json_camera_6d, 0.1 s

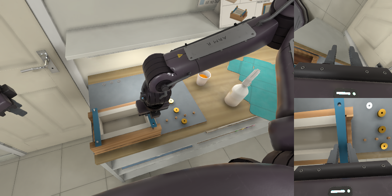R 11 61 601, -8 37 93, 96 -23 17, 21. L -476 43 536, -4 45 89, -72 -63 28, 32. Base. Head -16 54. Camera 659, 0 -59 -81
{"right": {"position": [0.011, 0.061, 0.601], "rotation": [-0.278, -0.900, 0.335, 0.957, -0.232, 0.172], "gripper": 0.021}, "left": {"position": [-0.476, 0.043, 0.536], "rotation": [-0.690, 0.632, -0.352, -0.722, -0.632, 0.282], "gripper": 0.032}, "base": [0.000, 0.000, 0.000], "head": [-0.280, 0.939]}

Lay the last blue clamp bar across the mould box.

{"right": {"position": [0.011, 0.063, 0.604], "rotation": [-0.278, -0.900, 0.335, 0.957, -0.232, 0.172], "gripper": 0.000}, "left": {"position": [-0.476, 0.043, 0.536], "rotation": [-0.691, 0.632, -0.353, -0.722, -0.632, 0.282], "gripper": 0.032}, "base": [0.000, 0.000, 0.000], "head": [-0.280, 0.939]}
